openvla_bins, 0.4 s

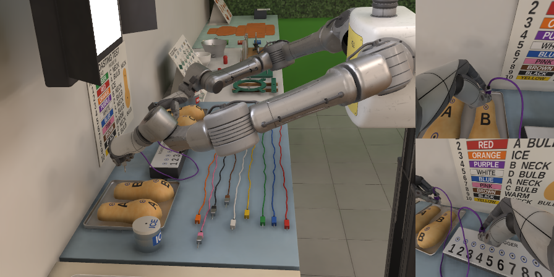R -148 -31 1726, -3 98 -18, -99 -1 13, 2, tips 17 38 134, 17 64 135, 7 49 67, -11 47 60. L -261 63 1520, -9 52 85, 98 -13 18, 2, tips 16 -38 134, 17 -63 135, 7 -49 68, -11 -47 60. Base. Camera 801, -5 -91 -41

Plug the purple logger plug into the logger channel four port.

129 135 132 127 127 131 0 128 128 128 128 128 128 128 128 128 128 128 128 129 133 130 130 128 128 1 128 128 128 128 128 128 128 128 128 128 128 128 128 128 128
